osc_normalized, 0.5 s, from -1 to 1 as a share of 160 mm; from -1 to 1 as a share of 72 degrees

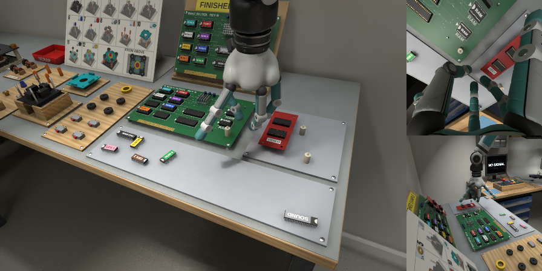R 618 24 77, 0 0 -100, 16 -99 0, 25, tips 0 -21 147, 112 -36 130, 12 16 147, -12 17 147, -113 -37 129. Camera 269 -257 406, 48 60 -64, 74 -67 -7

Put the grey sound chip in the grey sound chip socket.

[-0.348, -0.677, 0.008, 0.000, 0.002, -0.688, 0.68, 0.000, 0.000, 0.000, 0.000, 0.000, 0.000, 0.000, 0.000, 0.000, 0.000, 0.000, 0.000, 0.000, 0.000, 0.000]
